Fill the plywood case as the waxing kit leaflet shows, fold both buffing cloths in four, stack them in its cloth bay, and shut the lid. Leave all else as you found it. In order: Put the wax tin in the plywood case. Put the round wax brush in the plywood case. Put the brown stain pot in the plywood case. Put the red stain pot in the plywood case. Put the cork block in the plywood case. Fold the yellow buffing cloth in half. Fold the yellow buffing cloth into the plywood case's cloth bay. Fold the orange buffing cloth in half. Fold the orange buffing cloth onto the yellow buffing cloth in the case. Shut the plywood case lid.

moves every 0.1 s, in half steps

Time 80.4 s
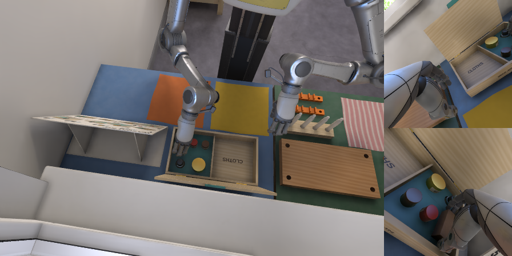C565 R490717333474596504486500401075t511506634i526597635m507598635r489593632e478677439 L579690344499600500514500599051t513483634i525415635m506416635r489415632e669654380

R503440510t500499500i499498500m500498500 L485506516500506500500
R512424527498504496500t500501500i500497500m500497500e496498502 L477510523500508500500
R523426550499506492500t500502500 L472514527500508500500
R534454574498510489500t500502500 L469518531500510500500
R544482591496512485500t500502500 L466520532500512500500
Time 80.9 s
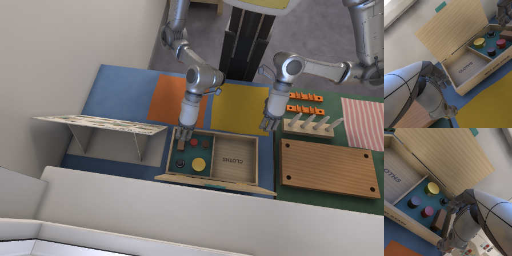C565 R496701345481598503480499402072t511506634i525595635m507595635r489595632e479678444 L572695351500600501522500597051t513483634i525416635m506416635r489415632e665658382

R549496597498512483500 L467520533500512500500
R551498599498512483500 L467518533499512502500e479514501
R551500599498512483500e538510592 L471518528500510500500e481512498
R546502595498512483500e536504592 L475516523500508500500e482512501
R540502583499510484500e534498581 L478512519500506500500e486508502
